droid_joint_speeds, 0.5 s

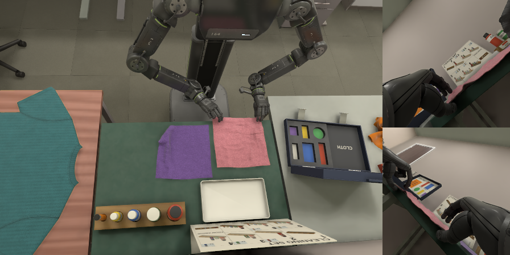R joints 10 36 -85 97 -102 -53 128, 332 -8 791, 69 45 -57, 47 31 82, 23, tips 13 21 105, 20 57 105, 5 57 105, -9 34 56, -18 32 50. L joints -2 48 -75 101 -92 -77 127, 335 191 791, 82 -2 -57, -57 1 -82, 21, tips 13 -20 105, 20 -52 106, 5 -55 106, -8 -34 56, -18 -33 50. Torso joints 772. Base. Camera 766 -261 1814, -36 11 -93, 6 99 9

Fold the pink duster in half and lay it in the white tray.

[0.01, 0.04, 0.01, 0.06, 0.03, 0.02, -0.03, 0.95, 0.000, 0.017, 0.000, 0.000, -0.018, 0.000, 0.000, -0.016, 0.000, 0.000, 0.000, 0.000, 0.000, 0.000, 0.000, -0.13, 0.00, 0.18, 0.07, -0.05, 0.10, -0.03, 0.98, -0.002, -0.015, 0.000, 0.001, 0.017, 0.000, 0.000, 0.016, 0.001, 0.000, 0.000, 0.000, 0.000, 0.000, 0.000, 0.000, 0.000, 0.000, 0.000]
